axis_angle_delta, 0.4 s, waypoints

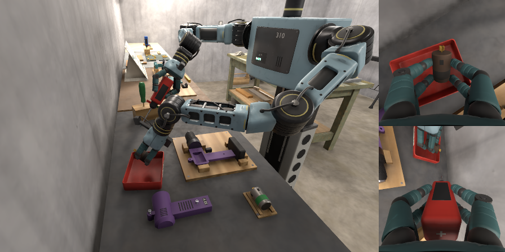R 513 -139 221, 63 14 -76, 77 -24 59, 33, tips 19 -25 130, 19 24 130, -19 24 130, -19 -27 130. L 626 19 59, 34 -34 -88, -68 -73 1, 28, tips 19 21 130, 19 -23 131, -19 -23 131, -19 22 130. Base. Camera 727 577 489, -37 -79 -49, -91 42 1

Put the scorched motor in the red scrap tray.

right position: 0.0 0.0 0.1; gripper: 1.8; thumb: -0.1 2.6 -1.1; index: 0.0 -3.9 -2.1; middle: 0.0 -3.9 -2.1; ring: 0.0 4.0 -2.0
left position: 0.0 0.0 -1.9; rotation: -0.14 -0.98 -0.11 0.2; gripper: 1.3; thumb: 0.0 -2.1 -0.8; index: 0.0 3.3 -1.6; middle: 0.0 3.3 -1.6; ring: 0.0 -3.3 -1.7
